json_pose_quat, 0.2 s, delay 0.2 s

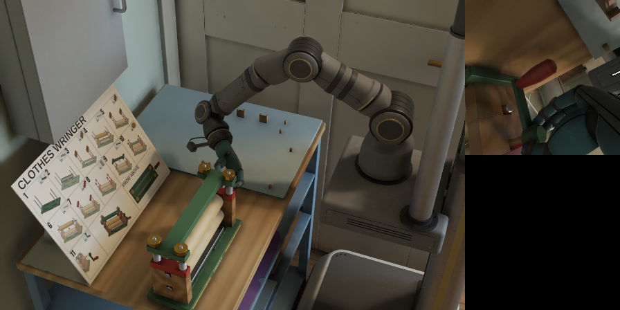R 408 238 98, -19 98 5, -81 -12 -57, 21, tips 13 22 104, 18 56 105, 4 56 106. Base. Camera -84 1377 1249, 29 -70 -65, -93 -37 -1
{"arm": {"position": [0.408, 0.238, 0.098], "rotation": [0.609, -0.637, 0.259, 0.395], "gripper": 0.021, "thumb": [0.013, 0.022, 0.104], "index": [0.018, 0.056, 0.105], "middle": [0.004, 0.056, 0.106]}, "base": [0.000, 0.000, 0.000]}

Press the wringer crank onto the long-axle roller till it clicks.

{"arm": {"gripper": 0.034, "thumb": [0.013, 0.016, 0.104], "index": [0.018, 0.063, 0.105], "middle": [0.004, 0.062, 0.106]}}
